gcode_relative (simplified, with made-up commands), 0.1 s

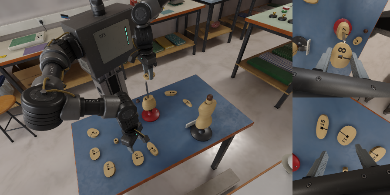R 480 -239 122, 0 0 -100, 34 -94 0, 67. L 342 18 324, 0 0 -100, -96 27 0, 44. Base. Camera 834 -407 809, -56 44 -71, 70 71 -11

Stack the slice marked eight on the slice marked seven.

T2 G91 G1 X-2.5 Y-3.9 Z-3.5 A0.0 B-0.1 C-0.6 S39.8
